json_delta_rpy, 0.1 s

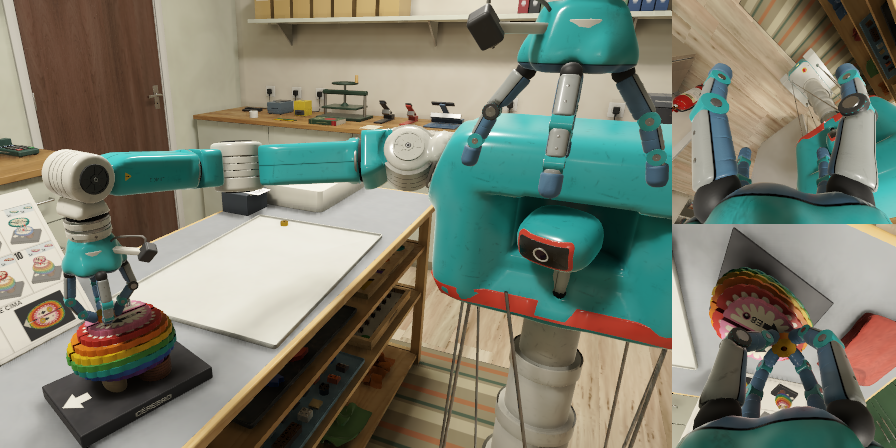R 449 -607 167, -1 0 -100, 88 -47 -1, 18, tips 0 -16 122, 16 0 122, 0 15 122, -15 0 122. L 418 -18 457, 0 0 -100, 0 -100 0, 126, tips 0 73 123, 73 0 123, 0 -73 123, -73 0 123. Base. Camera 865 -6 550, -84 -42 -35, -45 89 1

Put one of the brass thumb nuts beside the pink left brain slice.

{"right": {"position": {"x": -0.4, "y": 0.5, "z": -1.8}, "grip": 0.03, "thumb": {"thumb_x": 0.0, "thumb_y": -0.3, "thumb_z": 1.8}, "ring": {"ring_x": 0.0, "ring_y": 0.0, "ring_z": 0.9}}}
